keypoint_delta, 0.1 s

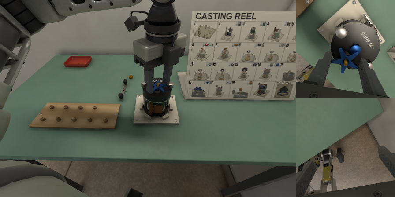R 465 128 121, 0 100 0, 93 0 -37, 110. L 27 214 269, 1 100 0, 81 0 59, 47. Base. Head 22 45. Camera 1203, 0 71 70, 100 0 0

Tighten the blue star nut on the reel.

R500500500 L500500501502501467496501532 B500500500
